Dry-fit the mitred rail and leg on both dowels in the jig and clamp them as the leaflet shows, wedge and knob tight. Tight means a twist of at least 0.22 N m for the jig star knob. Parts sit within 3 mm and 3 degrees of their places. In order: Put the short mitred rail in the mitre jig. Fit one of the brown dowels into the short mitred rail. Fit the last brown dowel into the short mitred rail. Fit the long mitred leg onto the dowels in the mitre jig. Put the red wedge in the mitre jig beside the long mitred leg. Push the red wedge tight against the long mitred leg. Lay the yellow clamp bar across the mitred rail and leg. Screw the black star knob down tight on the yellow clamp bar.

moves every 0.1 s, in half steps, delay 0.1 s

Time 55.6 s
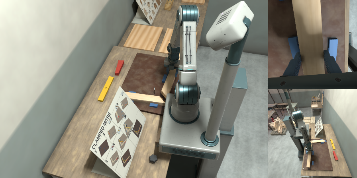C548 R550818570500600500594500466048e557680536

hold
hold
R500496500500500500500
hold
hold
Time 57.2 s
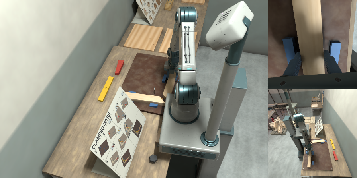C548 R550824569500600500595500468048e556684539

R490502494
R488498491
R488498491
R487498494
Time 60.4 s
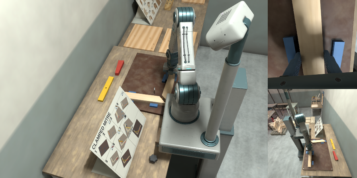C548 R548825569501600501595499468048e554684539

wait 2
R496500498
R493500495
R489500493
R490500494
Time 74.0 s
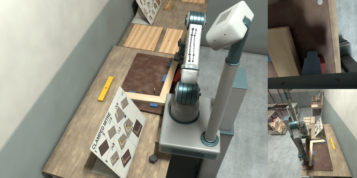C548 R568827594500600500592500462000e570695547

R478500471500490500500
R480500470500490500500
R484500472500492500500
R489500477500494500500
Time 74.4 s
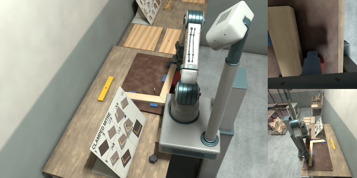C548 R564827589500600501595500468000e567692546

R493500481
R495500484
R498500489
R497500490
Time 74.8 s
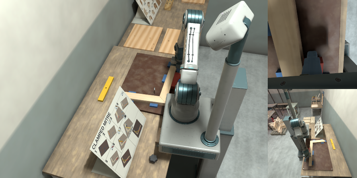C548 R563827585500600501595500470000e567691545

R497500490
R497500490
R497500490
hold
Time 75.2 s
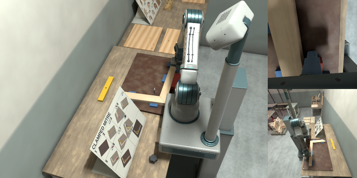C548 R562827585500600501595500470000e566690544

R497500490497498499500
hold
hold
R502498503
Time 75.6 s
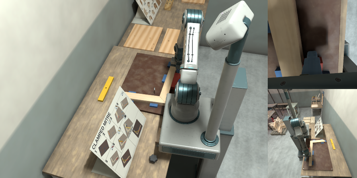C548 R562827585501600501596500470000e566690544

R506494515
R509478520
R507464517
R501438509
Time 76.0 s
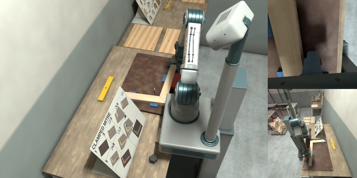C548 R564823588501600500596499470000e568689543

R487422501
R450420490
R414434479
R386456471
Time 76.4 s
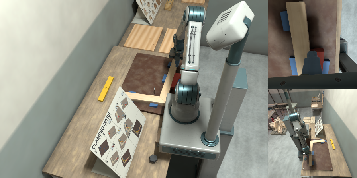C548 R554808586501600500596500470000e562679534

R376478470500500500540
R374494471500500500540e422492490
R373502469500498500540e422498492
R372506468498498501521e425504495
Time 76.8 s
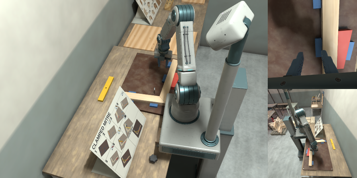C548 R527805580501600501596500471049e547676531

R372506468
R373506469500500500500
R373506470
R373506470
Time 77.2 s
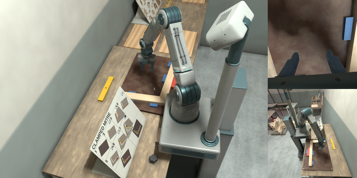C548 R500806573501600500596499471060e531678529

R373506470
R373506470500498500500
R372506471
R372508471
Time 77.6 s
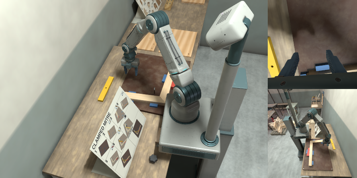C548 R473808567501600500596499472060e515683527

R373512470
R376518470
R379528471
R393548475
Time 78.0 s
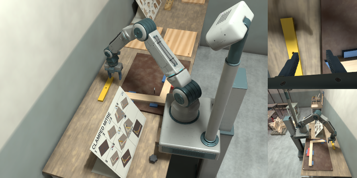C548 R447811561501600500596499472060e500693525

R413566479500498500500
R446566487
R476554495
R495530499
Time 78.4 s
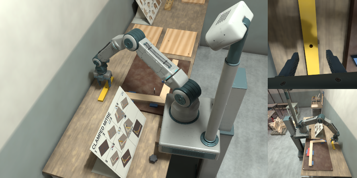C548 R434824558501600500596499473060e489706525

R500512500
hold
hold
hold
hold
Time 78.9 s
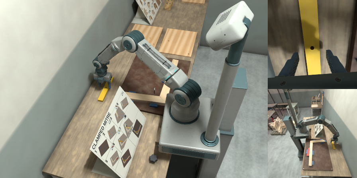C548 R434826558501600500596499473060e489707525

R500514500
R502528499501500502500
R502534499
R500528500
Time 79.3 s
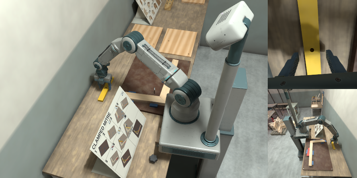C548 R434830558500600501596500473060e488710526

R500518500
hold
hold
R500498500500500500460
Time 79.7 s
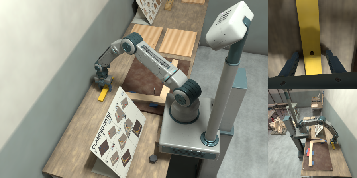C548 R434833558500600501596500473060e487712527

R500500500500500500460
R500500500500500500460
R500500500500500500465
R500498500
R500484500
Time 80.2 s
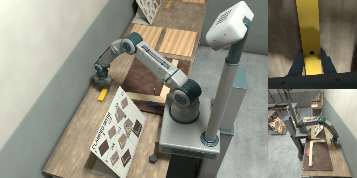C548 R434833558500600501596500473035e487712527

R500466500
R500442500
R502426499
R500426500
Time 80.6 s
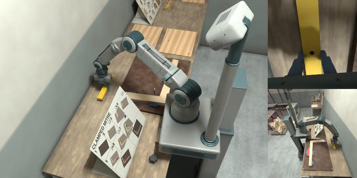C548 R434824558500600501596500473035e490704525

R499442498
R499468498
hold
hold
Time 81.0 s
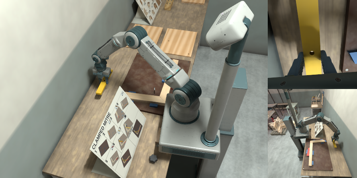C548 R434814557500600501596500473035e493700523

hold
B496500500
B486500500
B471500500
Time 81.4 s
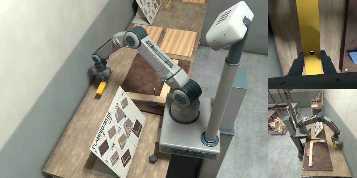C548 R435814557500600501596500473035e495700523

B457500499
B446500499
B441500499
B440500500
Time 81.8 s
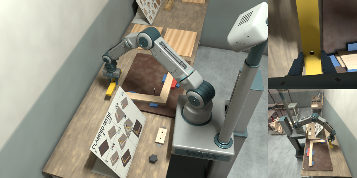C548 R457814553500600501596500473035e515700519

R500498500 B445500500
B453500500
B466500500
B481500500
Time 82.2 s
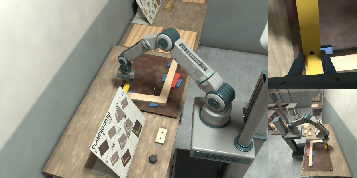C548 R477814549500600501596500473035e535700515

hold
hold
hold
hold
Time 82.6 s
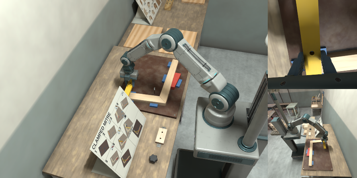C548 R478814549500600501596500473035e537700515

hold
hold
R521492500500510500500
R543484498500522500500
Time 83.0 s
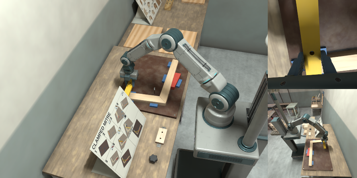C548 R479814549500600501595500470035e537698514

R566476498500536500500
R581474497499546498500
R594472498499556498500
R596476497499560498500
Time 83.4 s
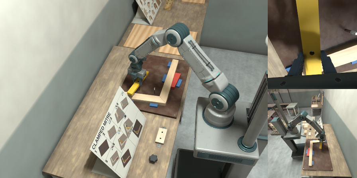C548 R495808548500600500581500441035e545687511

R589486497499558498500
R573500499499552498500
R548516500500536500500
R527524498500522500500
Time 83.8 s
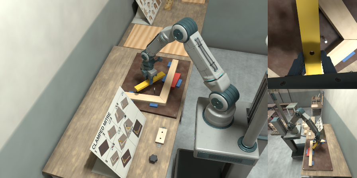C548 R511808548500600500554500416035e551682509

R511518498
hold
hold
R500500500500500500500
hold
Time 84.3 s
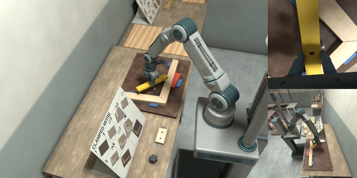C548 R512811548500600500550500414035e550682510

hold
R500498500
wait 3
R506500487
R513502474
R517502469
R514502473
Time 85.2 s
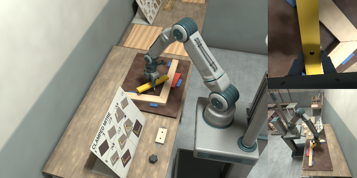C548 R514811544500600500551500414035e551681508

R510504485
R504510495
R502514499
R500514500
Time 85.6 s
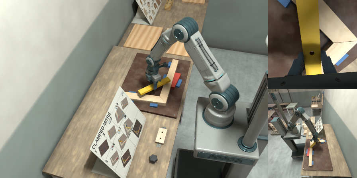C548 R516813541500600500551500414035e550681508

R500512500
R500512500
R500508500
hold
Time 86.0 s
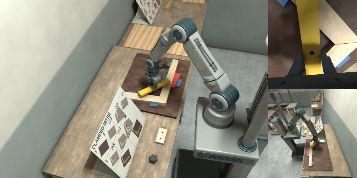C548 R516815541500600500551500414035e549683509

hold
R500510500
R500522500
R500526500
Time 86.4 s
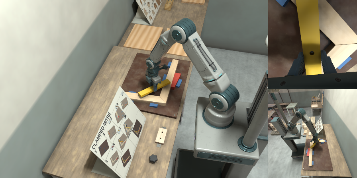C548 R516818541500600500551500414035e548684510

R500522500
R502514499
hold
hold
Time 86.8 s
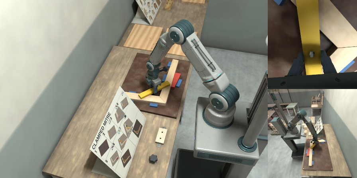C548 R516821541500600500551500414035e547686511

R500502500500500500515
R500502500500500500514
hold
hold
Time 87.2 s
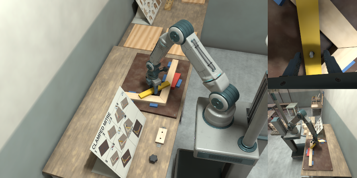C548 R516821541500600500551500414049e547686511

R500484500
R500458500
R501434497500496500500
R501420490500488500500
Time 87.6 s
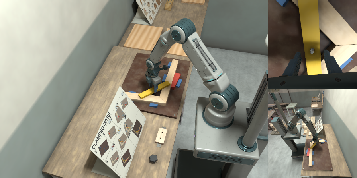C548 R516813541500600500551500414049e550681508

R500420468500472500500
R497428432500454500500
R493450397500440500500
R493474377500436500500
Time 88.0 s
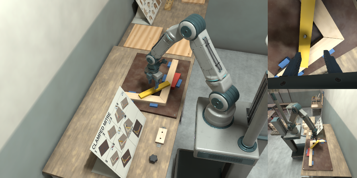C548 R515799528500600501575501434049e558670498

R493494370499436498520
R495506369499436498500
R494512367500434500500
R494512367500434500500
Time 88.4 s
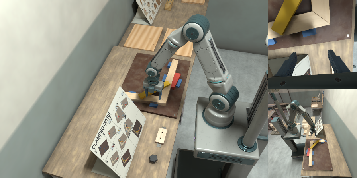C548 R514799500500600501597500476069e558666487

R494512367497434499500
R495512369497432499500e476500451
R495512369500432500500
R493512365500432500500
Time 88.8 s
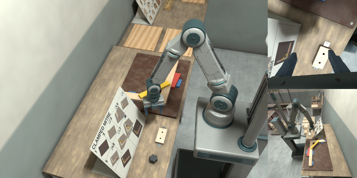C548 R512802472500600501597500525069e553666476

R494514367499432498500
R493514370497434499500
R493520370498436501500
R494530371500436500500
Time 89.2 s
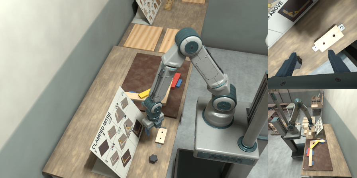C548 R511805444500600501573499568069e546669465

R495546385500440500500
R496562410497448499500
R498568441497460499500
R499562470498476501500
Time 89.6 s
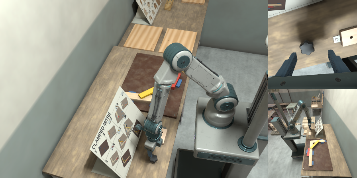C548 R510817424501600501542499591069e533679453

R500542488500488500500
R501518497
hold
hold
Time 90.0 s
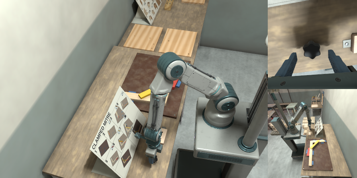C548 R510823423501600501537499593069e530683449

hold
R497516499499500503500
R497534499
R499540498
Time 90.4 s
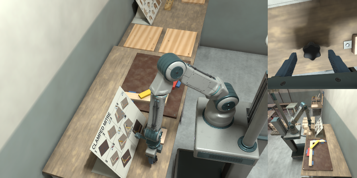C548 R509826422500600500537500593069e528685446

R500534500
R501520502
hold
hold
